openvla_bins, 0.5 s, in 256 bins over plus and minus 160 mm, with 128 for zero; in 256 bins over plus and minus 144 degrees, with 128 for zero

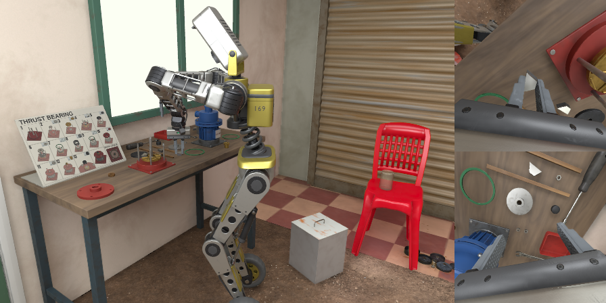R -308 -203 1980, 0 95 31, -100 -3 9, 94. L -236 -1 1765, -2 92 39, -99 2 -10, 20. Base. Camera 591, 0 -95 -31

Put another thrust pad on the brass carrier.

128 128 128 128 128 128 218 100 65 82 128 131 131 20 128 128 128
